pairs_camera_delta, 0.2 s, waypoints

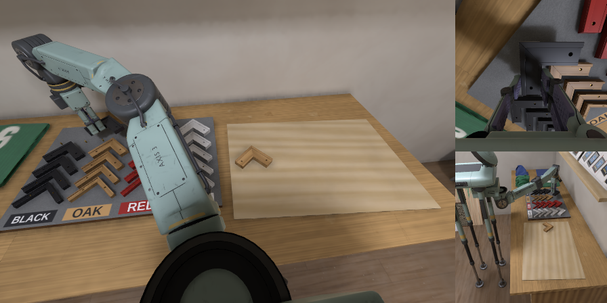R -482 -96 648, -1 64 76, 79 48 -39, 35. Base. Head -8 50. Camera 526, 0 -64 -77

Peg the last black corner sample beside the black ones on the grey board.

position x=+0 y=+0 z=+0 rotation rx=+0.0 ry=+0.1 rz=-0.1 grip=-8 | base forward=+0 left=+36 turn_left=+0.0 | head pan=+0.1 tilt=+0.0
